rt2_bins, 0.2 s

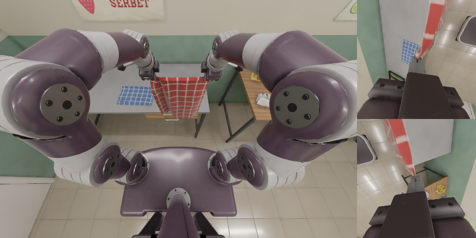R 446 -137 1323, 43 0 -90, 90 -1 43, 3. L 448 123 1323, 43 0 -90, -90 1 -43, 3. Base. Head 0 62. Camera 6 0 1728, 47 0 -88, 0 -100 0

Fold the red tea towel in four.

0 128 128 128 128 128 128 240 128 128 128 128 128 128 255 128 128 128 128 128
